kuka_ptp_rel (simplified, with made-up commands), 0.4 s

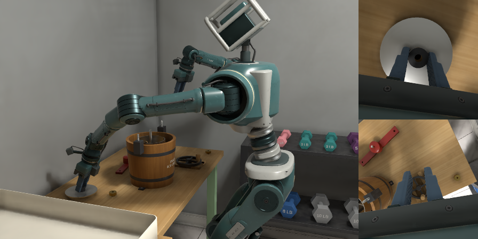R joints 99 71 -76 125 -93 97 71, 411 -298 332, 34 -5 -94, -30 -95 -6, 22. L joints 87 30 -124 67 -97 40 50, 623 252 31, 37 1 -93, 5 -100 0, 31. Torso joints 360. Base. Camera -225 1429 634, 33 -91 -23, -94 -34 -1

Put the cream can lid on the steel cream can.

R: PTP_REL {A1 0.02, A2 0.08, A3 0.02, A4 0.08, A5 0.02, A6 -0.01, A7 0.00}
L: PTP_REL {A1 3.31, A2 1.82, A3 0.47, A4 3.73, A5 0.19, A6 2.42, A7 -0.09}
L: GRIP(0.0)
